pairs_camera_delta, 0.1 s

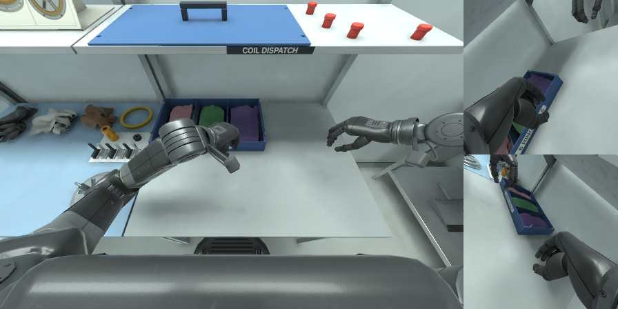R 336 -30 501, -14 42 90, -69 -69 21, 12, tips 15 33 125, 21 60 126, 4 60 125, -12 61 122, -27 63 109. L -5 -16 502, 10 43 90, -56 77 -30, 23, tips 15 -28 124, 21 -66 126, 4 -66 125, -12 -67 121, -28 -68 109. Base. Head 0 54. Camera 575, 0 -55 -83

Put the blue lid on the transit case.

R: position x=+0 y=+0 z=+0 grip=-1 thumb thumb_x=+0 thumb_y=+0 thumb_z=+0 index index_x=+0 index_y=+0 index_z=-1 middle middle_x=+0 middle_y=+0 middle_z=+0 ring ring_x=+0 ring_y=+0 ring_z=+0 little little_x=+0 little_y=+1 little_z=+0 | L: position x=+1 y=-15 z=-31 rotation rx=-1.0 ry=-2.4 rz=-2.6 grip=+1 thumb thumb_x=+0 thumb_y=+0 thumb_z=+0 index index_x=+0 index_y=+0 index_z=+0 middle middle_x=+0 middle_y=-1 middle_z=+0 ring ring_x=+0 ring_y=+1 ring_z=+0 little little_x=+0 little_y=+0 little_z=+0 | base forward=+0 left=+0 turn_left=+0.0 | head pan=-0.1 tilt=+0.0
